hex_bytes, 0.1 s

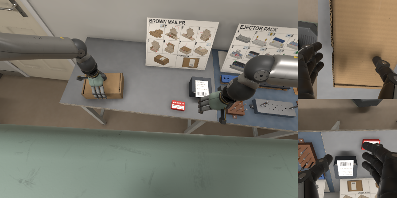R 290 622 236, 0 99 10, -100 -1 6, 61, tips 0 -40 145, 23 38 147, 0 38 147, -23 38 147. L -276 732 404, 1 100 1, -1 -1 100, 103, tips 0 62 145, 23 -59 147, 0 -58 147, -23 -58 147. Base. Head 3 66. Camera 821, 0 91 41, 100 0 0

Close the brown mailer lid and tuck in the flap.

78F7F980F7CA7769799B88008268008007DA8008007DA8008007DA80080180373580080080049F8007E47F38008327F3800833800800825800800800800800800
